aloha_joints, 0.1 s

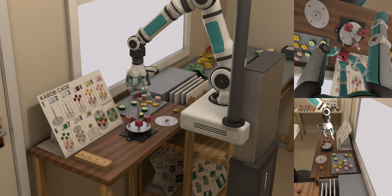R joints -5 12 120 0 48 -43, 497 41 1061, 0 0 -100, 66 75 0, 29, tips 0 -23 147, 104 -34 137, 13 18 147, -13 18 147, -108 -35 134. Torso joints 754. Base. Camera -640 1687 1918, 50 -76 -41, -84 -55 0
[-0.091, 0.216, 2.096, -0.001, 0.832, -0.756, 0.18, 0.000, -0.023, 0.147, 0.104, -0.034, 0.137, 0.013, 0.018, 0.147, -0.013, 0.018, 0.147, -0.108, -0.035, 0.134, 0.754, 0.000, 0.000, 0.000]

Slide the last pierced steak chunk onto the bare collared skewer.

[-0.081, 0.267, 2.103, 0.019, 0.783, -0.781, 0.09, 0.000, -0.020, 0.145, 0.107, -0.035, 0.134, 0.012, 0.017, 0.146, -0.011, 0.016, 0.145, -0.108, -0.035, 0.134, 0.754, 0.000, 0.000, 0.000]
